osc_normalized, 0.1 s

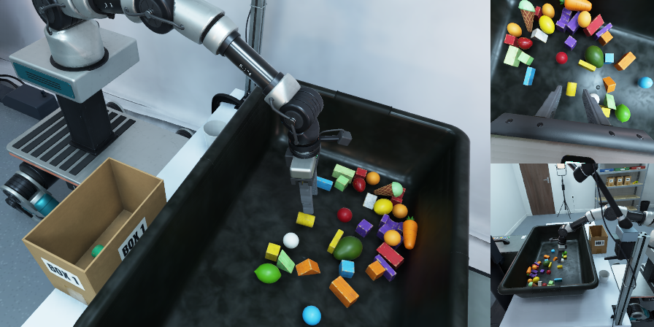R 762 -55 656, 25 4 -97, 16 -99 0, 52. Camera 825 -665 1376, -26 64 -72, 90 43 6

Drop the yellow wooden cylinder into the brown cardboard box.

[0.000, 0.001, -0.012, 0.000, 0.000, 0.000, 0.18]
